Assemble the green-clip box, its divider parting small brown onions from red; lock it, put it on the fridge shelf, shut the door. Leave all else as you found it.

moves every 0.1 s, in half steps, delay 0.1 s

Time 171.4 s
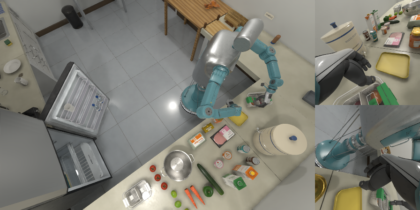C569 R648802362531595502494500600030t515524625i521569626m504569625e575733327 L713802369469595498495500600030t515475624i522431626m504431625e729752468

B482482493
B492492497
hold
hold
hold
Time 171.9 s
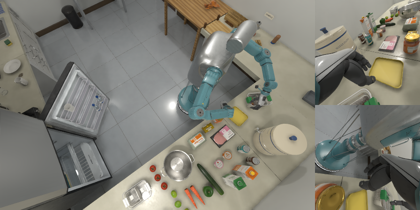C569 R637802360531595501496500600030t515524625i521569626m504569625e561733325 L703803366469595499497500600030t515475624i522431626m504431625e718751462

hold
hold
hold
hold
hold
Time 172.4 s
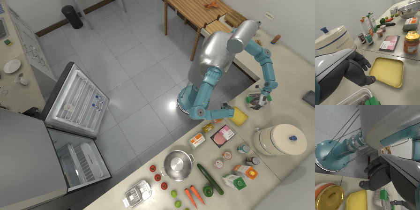C569 R638802360531595501496500600030t515524625i521569626m504569625e561733325 L703802366469595499497500600030t515475624i522431626m504431625e718751462

R512500499504504500500 L502498504498494500500
R528502501506512503500 L505496513498488498500
R550504501512520505500 L512494521496480496500
R566504499515526506500 L513492528494472495500
R576506500517530506500 L515492534494466495500
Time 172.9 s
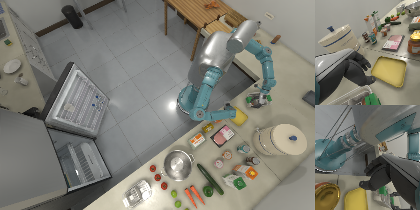C569 R645803360529596504506494600030t515524625i521569626m504569625e563742325 L704801369472596493486503599030t515475624i522431626m504431625e720751466

R580506500519532506500 L512492535494464495500
R584506501519534506500 L512490535492464495500
R583508499519534506500 L512490535492464495500
R583508499519534506500 L514490536492462495500
R582506501519534506500 L515492534492462495500e501516532
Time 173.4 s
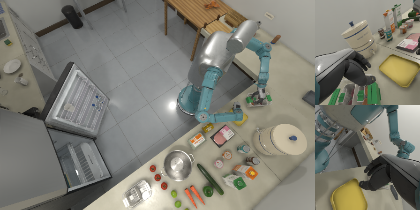C569 R666805360525596514536478591030t515524625i521569626m504569625e576762328 L708799377481596479455510589030t515475624i522431626m504431625e724752479

R582506501517534506500 L515494534493464493500
R582506501517532506500 L515496534495464493500
R583508499519534506500 L515498534494462495500
R583508499519534506500 L513502534492462495500
R580508500519534506500 L513504534493464493500
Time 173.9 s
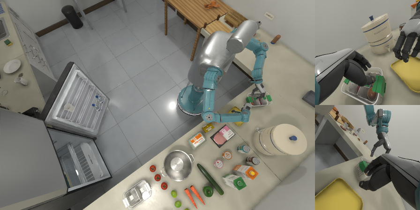C569 R688807360525594523563466570030t515524625i521569626m504569625e591772331 L712798386494595469429518568030t515475624i522431626m504431625e724758487

R580506500519534506500 L513506534493464493500
R581506498519534506500e551512515 L513508534495464493500e490522503
R581506498517534506500 L513512534494464495500e490520501
R581506498517534506500 L513514532492464495500e486524499
R580508500518534504500 L513516534493464493500
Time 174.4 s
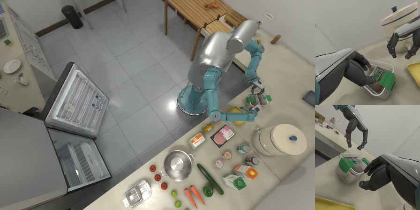C569 R710808360527591532582461541030t515524625i521569626m504569625e606776336 L717800395511592463412526539030t515475624i522431626m504431625e721765489

R580508500520534504500 L511518533495464493500
R580508500519532506500 L511518531495462493500
R580510500519532506500 L513520532493462493500
R578516500517532506500 L515522532493464493500e483524494
R558540504512526505500 L513524532494464495500e483522492
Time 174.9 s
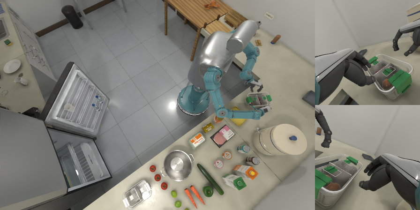C569 R731810361533586539592462508030t515524625i521569626m504569625e621778344 L721804404529589464406533506030t515475624i522431626m504431625e716773488

R533562508508516503500 L513524532494464495500e479524490
R513562507504508500500 L513526532495464493500e477526492
R503546506 L511532527495466493500e475526491
R500524504 L508552517494474495500e475526491
R500510500 L506568505496484498500
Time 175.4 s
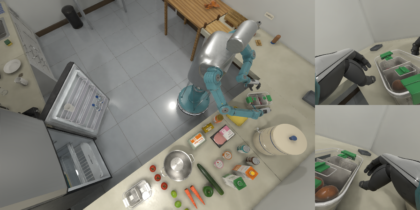C569 R738823363535584541593463496030t515524625i521569626m504569625e629781352 L724812412543585470410537475030t515475624i522431626m504431625e710779486

R500502500 L504562496
R500500500 L503542494500498500500
L500522496
L500510498
hold
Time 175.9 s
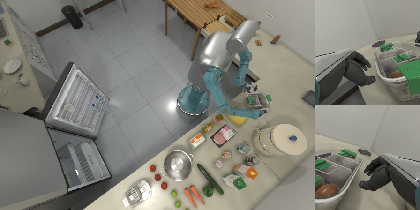C569 R738823363535584540593463496030t515524625i521569626m504569625e629781353 L725823411546584472412537470030t515475624i522431626m504431625e705784485

hold
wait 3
R497510508500504500500 L503510494500504500500
R494518517500506500500 L507518487500506500500
R490522523500508500500 L508522481500508500500
R491520525500508500500 L508520479500508500500
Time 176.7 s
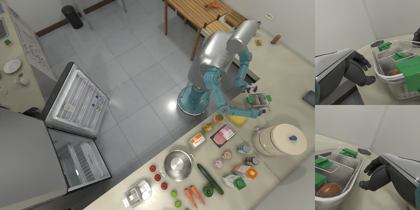C569 R738825364536584540593463494030t515524625i521569626m504569625e628783353 L726825410545585471412537472030t515475624i522431626m504431625e705784485

R493514523 L506514479
R496506522 L504506480
R498502516 L502500484
R499500514 L499498488e503494488
R499500512 L499498490t501501500
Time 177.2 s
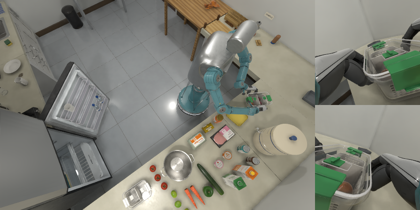C569 R736828369538584538592463491030t515524625i521569626m504569625e625786355 L727828405544585470411537475030t514475624i521431626m504431625e704784482

Ri501500500
Rt502499500
Rt503499500 Lt503501501
Ri502500500
R501494510 L501490494
R501480510t503499500 L501478494t504502500
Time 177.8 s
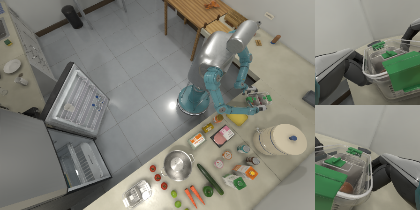C569 R736828370537584538593463490029t514525624i520570626m504569625e625786355 L727828404544585470411537474030t513475624i521430626m504431625e704784481

R497464510498502500500t504499500i502500499 L503460492500506500500i501500499
R493450507498508500500 L505448490500512500500t504501500
R487456505500518500500t504498500 L511452489500520500500t504501500
R484472500500526498500 L520468486498530500500
R480486498500532498500t504498500 L522484482498536500500t505501501i502499501e537466534
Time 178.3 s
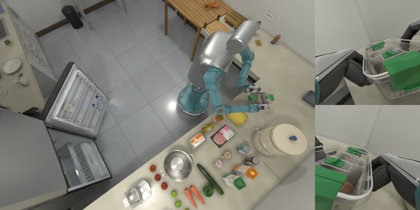C569 R734819368541585534591464482029t514525624i521570625m504569625e622787354 L729820404541585466409537483030t514476624i520432624m504431625e708781484

R480490500500534498500t503499500i501501500 L522488480500538500500
R480490500500536500500t502506499i500497500m500498499e473538562 L522486478500538500500
R480492502500536500500t502513497i500493499m500495499e480530556 L520488478500538500500
R482490502500534498500t503518496i500489498m500494498e483524550 L521488476500538500500t505501500i502499500
R482492502498534498500t503513497i500491498e487520547 L519488474498538500500
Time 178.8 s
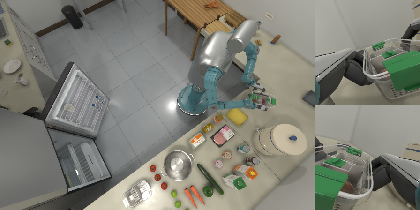C569 R729818365549585520581464454020t514532622i521568625m504566624e614796366 L735818400528585455408537513030t515476625i521431625m504431625e716773494

R485492504498530500500t501502500i500494499m501500500e494516540 L517486476498532500500
R491494509500522500500t500494502i501497500m500502501e499510530 L510488481498524500500i501498501
R495496508500512500500t500491502i501499500m500503501 L501490486500516500500
Rt500492502i501500500m500503501 L497492490t505500500
Rt501493502i501501501 L495494491498504500500i501498500
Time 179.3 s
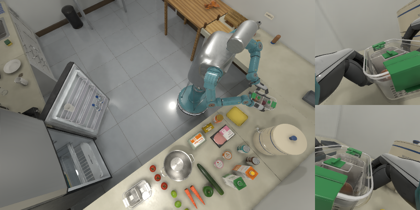C569 R726816363553585509569463438016t515534622i520565624m504566624e611800374 L739817397518585450412537531031t515477625i522431626m504431625e720767499

Ri501502501 L495494491t505499500
Rt501495501m500501500
Rt501496501i501502500m500501500
Li500498500 B496500500
B487500500
R501496510t501497500 Lt505499500 B477500500
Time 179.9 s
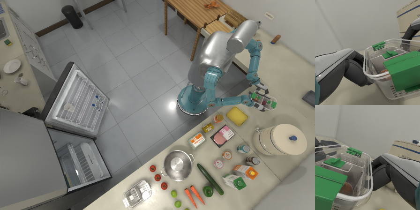C569 R725817364552585509569464438023t514529624i520567625m504568625e611800375 L739817397517585450412537532031t515476624i521431625m504431625e720767499

Rm500501500 B468500499
Li501498500 B460500499
B452500499
B446500499
Lt506499500 B441500499
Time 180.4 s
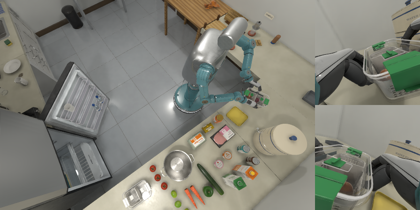C569 R709817373552585509569464438025t514528623i520567625m504569625e595800384 L722817406517585450413537532030t515476624i521431625m504431625e704767508

B437500499
B434500499
B432501499
B432501499
B433500499
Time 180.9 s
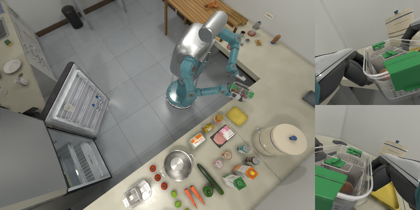C569 R678816391553585509569463438025t514528623i520567625m504569625e564800402 L692817424517585450413537532030t515476624i521430625m504431625e674767526

B435500499
Li501499501 B439500499
Lt506500500 B444500499
B449500499
B456500499
